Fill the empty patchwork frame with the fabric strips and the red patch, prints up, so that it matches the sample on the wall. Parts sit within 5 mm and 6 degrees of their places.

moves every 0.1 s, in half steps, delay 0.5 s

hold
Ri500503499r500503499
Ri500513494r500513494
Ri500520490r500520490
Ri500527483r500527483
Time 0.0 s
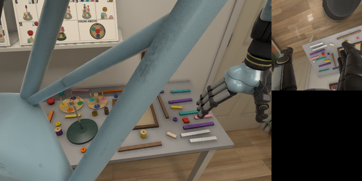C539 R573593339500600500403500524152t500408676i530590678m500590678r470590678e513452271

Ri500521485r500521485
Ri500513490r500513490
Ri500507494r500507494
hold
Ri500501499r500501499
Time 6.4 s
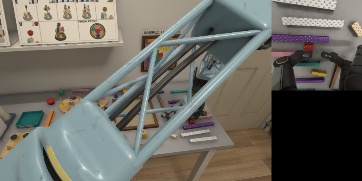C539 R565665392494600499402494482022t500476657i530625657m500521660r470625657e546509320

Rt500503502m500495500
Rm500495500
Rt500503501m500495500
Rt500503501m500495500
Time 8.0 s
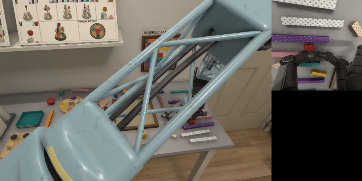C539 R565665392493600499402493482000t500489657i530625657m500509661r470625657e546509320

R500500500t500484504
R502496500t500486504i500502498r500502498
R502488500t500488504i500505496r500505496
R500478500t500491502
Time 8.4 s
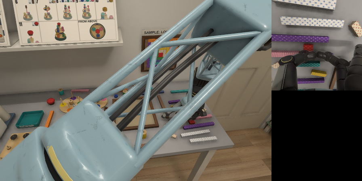C539 R565665392493600499402493482009t500484656i530624658m500516660r470624658e546509320

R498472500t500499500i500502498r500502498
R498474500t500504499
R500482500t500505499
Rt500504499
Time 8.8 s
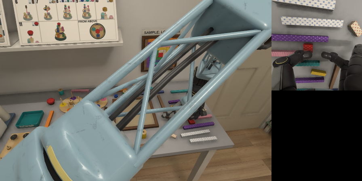C539 R565664392493600499402493482032t500469659i530624658m500524660r470624658e546508319

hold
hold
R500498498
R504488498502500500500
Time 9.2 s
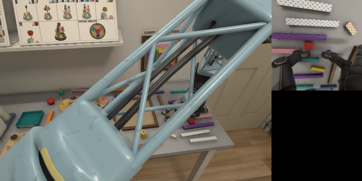C539 R565659392493600499402493482030t500471658i530625657m500524660r470625657e545505318

R510478497
R525482491500502500500
R537496490500504500500
R530514492
R516524495500502500500
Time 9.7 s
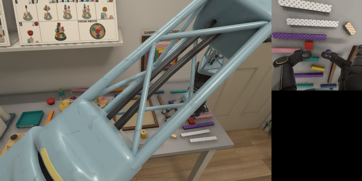C539 R565658392493600499402493482028t500473658i530625657m500524660r470625657e545504317

R506518498
hold
hold
hold
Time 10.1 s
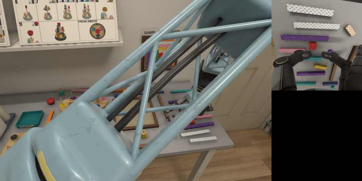C539 R571657390493600500402493483028t500473658i530625657m500524660r470625657e547505314

R498512502
R498524502498500498500
R500528500
R500526502500500500500
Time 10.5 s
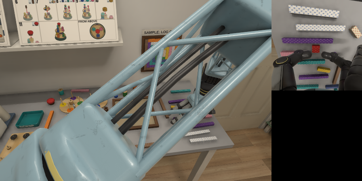C539 R572659390493600500402493484028t500473658i530625657m500524660r470625657e548507315

R500518500
R500510500
R498504500
hold
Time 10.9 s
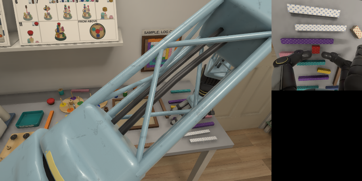C539 R572662390494600499402494484028t500473658i530625657m500524660r470625657e548509317

hold
hold
Rm500498500
Rt500504500m500495500
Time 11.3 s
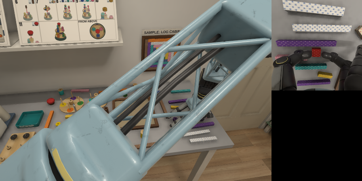C539 R572666390493600499402493484028t500473658i530625657m500524660r470625657e548511317

hold
Rt500504500m500495500
Rt500499500m500499500
Rt500501499i500498502m500496498r500498502
Rt500502498i500494505m500495497r500494505
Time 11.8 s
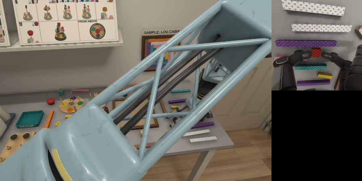C539 R572666390493600499402493484024t500474658i530625657m500521660r470625657e548511318

Rt500503499i500493506m500494498r500493506
Ri500493505m500494497r500494505
Rt500504498i500492506m500493497r500492506
Rt500505498i500492506m500492496r500492505
R500498500i500492505m500491496r500492505
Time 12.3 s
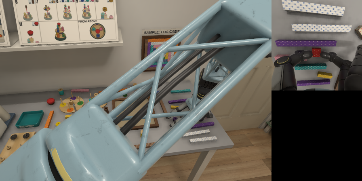C539 R572666390493600499402493484022t500475658i530624658m500520660r470624658e548511317

R496480502i500492505m500492496r500492505
R486458503t500504498i500492505m500494497r500492505
R455442510t500503499i500492505m500495498r500492505
R421440516i500496502m500496498r500496502
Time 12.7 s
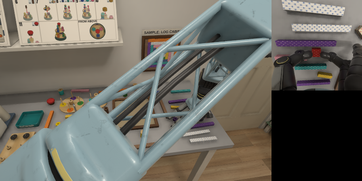C539 R572666390494600499402493484021t500475658i530613666m500520660r470613666e548511318

R395454524500502500500t500502499i500501499r500501499
R380470526i500505497m500497499r500505497
R374484525i500507496r500506496
R374490525i500507496r500506496
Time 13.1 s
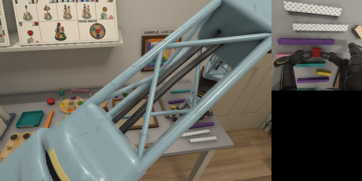C539 R568658391494600499401493484021t500475658i530603673m500520660r470603672e545505317

R372496525i500506496r500506497
R372500527i500504497r500505497
R372506527500502502500i500503498r500503498
R374514527i500503498
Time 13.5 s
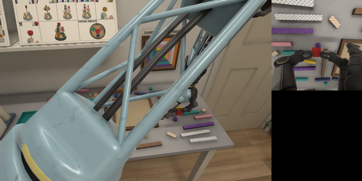C539 R543651396494600500401494485021t500475658i530606671m500520660r470606670e533494322

R383524524r500502499
R397534522500500500500r500502499
R429542514i500501499
R462542508i500501499
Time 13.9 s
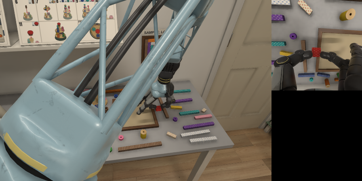C539 R516651402494600499401494486021t500475658i530612667m500520660r470612667e519490332

R488524503i500501499
R496508500
hold
hold
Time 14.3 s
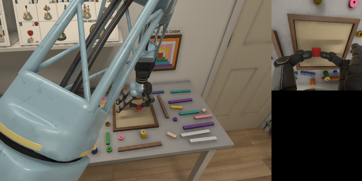C539 R494658406494600499401494486021t500475658i530614665m500520660r470615665e507493343

R502504498
R502508498
R502510498
R500508500
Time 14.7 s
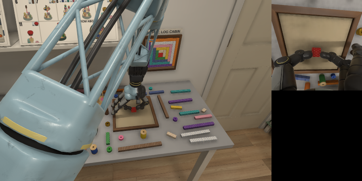C539 R492661407494600499401494486021t500475658i530615665m500520660r470615665e506495345

R500506500
hold
R500502500
hold
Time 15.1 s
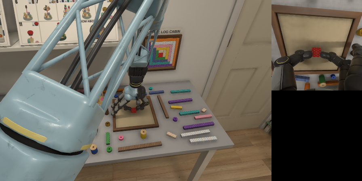C539 R492663407493600499401493486021t500475658i530615665m500520660r470615665e506496345

hold
hold
Rt500501500m500499500
Rt500501500m500499500
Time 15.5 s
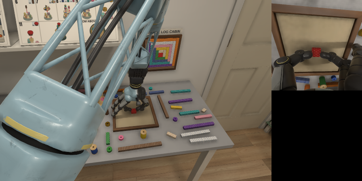C539 R492664406493600499401493486021t500475658i530615665m500520660r470615665e506497346

Rt500499500m500501500
R500496500498500498500
R506480500498504498500t500498500m500502500
R516462503498510498500t500497500i500504497m500504500r500504497
R544454502498528500500t500499500i500507495r500507494
R568456502496548500500i500508494r500508494
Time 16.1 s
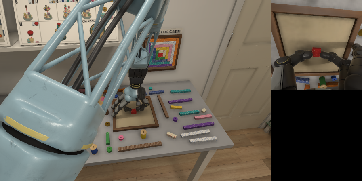C539 R492664407493600499401493486022t500475658i530615665m500520661r470615665e506497346

R588466503496560500500r500506495
R592478503496564502500i500503497
R596486503498566502500
R596490505498566502500r500501499
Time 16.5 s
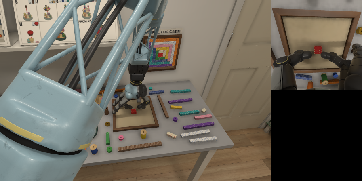C539 R497657407495600499400495496027t500473658i530618662m500523661r470618663e506492343

R594492505498566502500i500501499
R594496505498564502500
R596498503498564504500
R596498503498566504500
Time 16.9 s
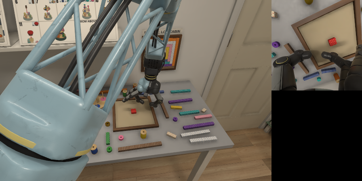C539 R519651408493600499413494548028t500473658i530624657m500524661r470624658e511491338

R594498503498566502500
R592500505500564502500
R594500505500564502500
R596502503500564502500
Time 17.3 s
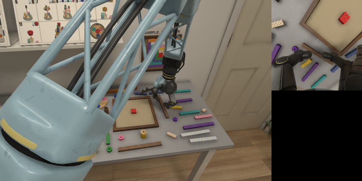C539 R537650409491600501441494581028t500473658i530624657m500524661r470625657e518494336

R594504503500564502500
R594504503502564502500
R594508503502564502500
R592512503502564502500
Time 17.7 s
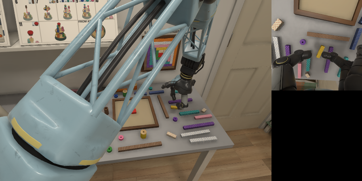C539 R557650409489599504487494599028t500473658i530624657m500524661r470625657e523499336

R588518503504562502500
R580522502504556502500
R560528501502542500500
R536532502502526498500
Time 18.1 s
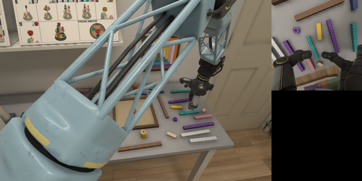C539 R578652410490599509536495593028t500473658i530624657m500524661r470625657e529507337

R514522501502510498500
hold
R500498500
R500498502500500500500
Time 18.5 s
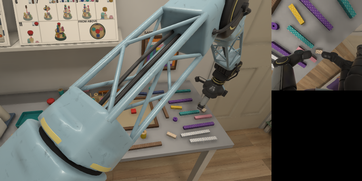C539 R595656411493599513570496571028t500473658i530624657m500524661r470625657e534517338

R500500500
R500504500
R500514500
R500524500500500498500
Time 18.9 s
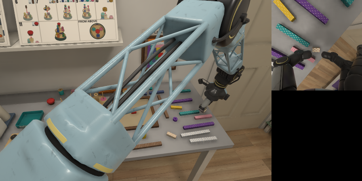C539 R597659411494599515574495567028t500473658i530624657m500524661r470625657e535519338

R500530500
R500526502
R500518500
R498512498
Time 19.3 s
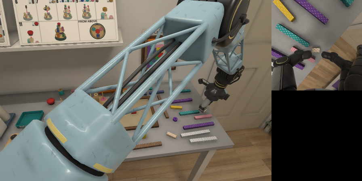C539 R597660411494599514574495567028t500473658i530624657m500524661r470625657e535520338

hold
hold
hold
Rt500504500m500496500
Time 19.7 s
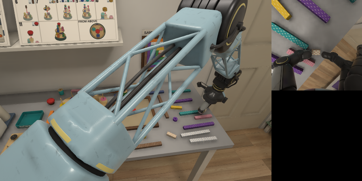C539 R597666411495599514574494567028t500473658i530624657m500524661r470625657e536524339

Rt500505500m500494500
Rt500505500
R500500500t500500499m500498498
Rt500502498i500497503m500495497r500497503
Ri500496504r500494505
Rt500503499i500494505m500494498r500493506
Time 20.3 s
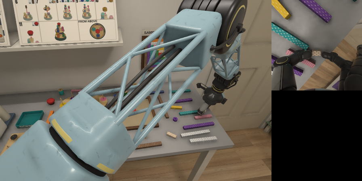C539 R597666411495599514574494567023t500476658i530624657m500522661r470625657e536524339

Rt500504498i500492506m500493497r500493505
Ri500492506m500492497r500492506
Rt500505498i500492506r500492506
Ri500492505m500491496r500492505
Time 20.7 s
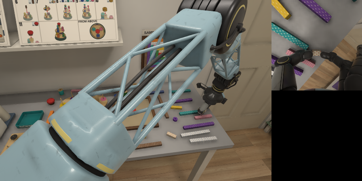C539 R597666411495599515574494567022t500476658i530623658m500521660r470623658e536524339

R498490500500502500500i500492505m500492497r500492505
R492472500t500504498i500492505m500493497r500492505
R472452500500506500500t500503499i500492505m500495498r500492504
R440444503500512500500t500502499r500496502
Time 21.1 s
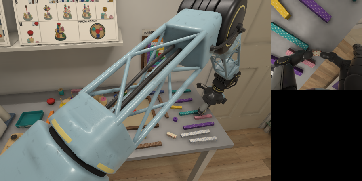C539 R597666411495599515574494567022t500476658i530613666m500521660r470613667e536524339

R410450503500514500500i500499500m500496499r500500499
R388462504500516500500i500504498m500497499r500505497
R380474504498518502500i500507496r500507496
R376484503498520502500t500501499i500507496r500507496
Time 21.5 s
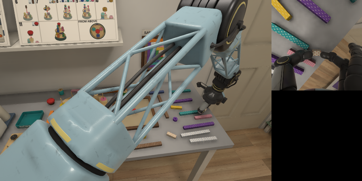C539 R594661411495599515575494565022t500476658i530603672m500521660r470602673e533518339

R376490503498520502500i500506496r500506497
R376492503498518500500i500505497r500505497
R378494503500518500500i500504497m500498499r500504498
R376498503500520502500i500503498r500503498
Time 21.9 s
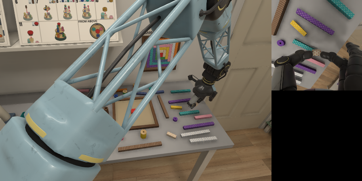C539 R575653412497599516582493557022t500476658i530604672m500521661r470604672e519501341

R378500501498520502500i500503498
R376502503498518500500r500502498e403480523
R376504503498518500500r500501499e401484521
R376508503498520500500r500501499e403490519
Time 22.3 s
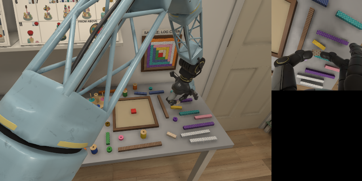C539 R549651412499599516590494544022t500476658i530611668m500520660r470611667e502491344

R382514504500520500500i500501499e407496517
R388522502500518500500e411504517
R410528501498512502500e431512518
R444532501498508500500e459518518
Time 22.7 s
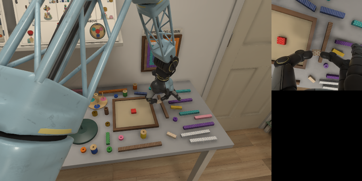C539 R522651413501599515595494530022t500476658i530614665m500520660r470614665e482486348

R474526501500504500500e485516513
R490514499
R498502500
hold
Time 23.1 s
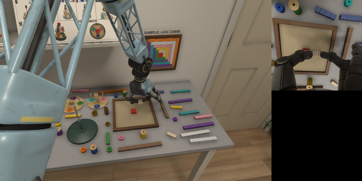C539 R497654414503599515599495516022t500476658i530615665m500520660r470615665e464487352

hold
R502506500504500500500
R504514498506502498500
R504520496
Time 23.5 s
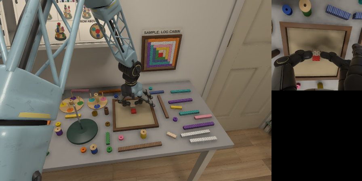C539 R492659414503599514599495514022t500476658i530615664m500520660r470615665e462489354

R502522498502500500500
R502518496
R500510494
R498504494
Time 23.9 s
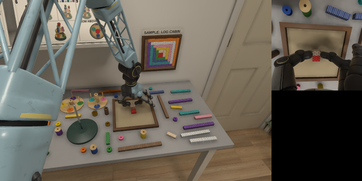C539 R492660414504599517599494513022t500476658i530615664m500520660r470615665e464489354

hold
R502500498
hold
hold
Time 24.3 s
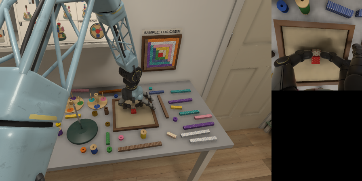C539 R492664413504598517599494513022t500476658i530615664m500520660r470615665e467491355

hold
R500502500t500501500m500499500
Rt500499500m500499500
Rm500501500
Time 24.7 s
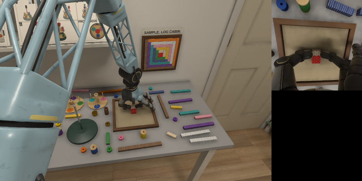C539 R492664412504598517599494513022t500476658i530615664m500520660r470615665e467491355

R502494500
R504478496500496500500t500498500m500502500
R508462492500488498500t500496500i500505497m500506500r500505496
R519456481498472498500t500492500i500507495m500508500r500507494
R530458472496458500500t500490500i500506495m500510499r500508494
R542466464496446500500i500504496m500508499
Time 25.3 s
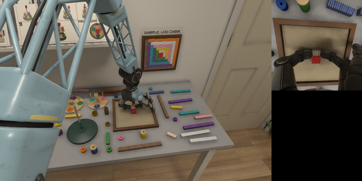C539 R492664412504598517599494513023t500475658i530615664m500521661r470615665e468491355

R546476460496438498500i500503497m500505500r500503498
R546484458494434498500t500498500i500503497
R546490458494436498500i500503497
R548492461496436498500i500503497r500501499
